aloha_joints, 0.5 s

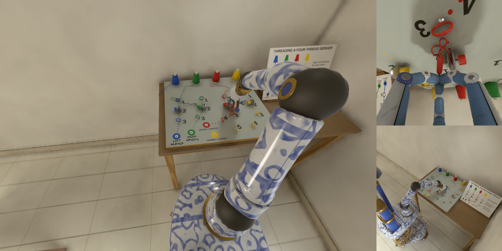R joints 45 24 30 105 -27 24 -40, 597 -197 835, 51 -17 -85, 67 69 27, 0, tips 0 -8 133, 6 4 133, -6 4 133. Torso joints 348. Base. Head -6 51. Camera 15 143 1366, 62 -7 -78, -11 -99 0
[0.786, 0.413, 0.527, 1.830, -0.465, 0.415, -0.704, 0.00, 0.000, -0.008, 0.133, 0.006, 0.004, 0.133, -0.006, 0.004, 0.133, 0.348, 0.000, 0.000, 0.000, -0.113, 0.897]

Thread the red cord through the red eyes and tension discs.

[0.836, 0.411, 0.574, 1.861, -0.436, 0.410, -0.769, 0.00, 0.000, -0.006, 0.131, 0.002, 0.001, 0.130, -0.003, 0.002, 0.130, 0.348, 0.000, 0.000, 0.000, -0.111, 0.897]
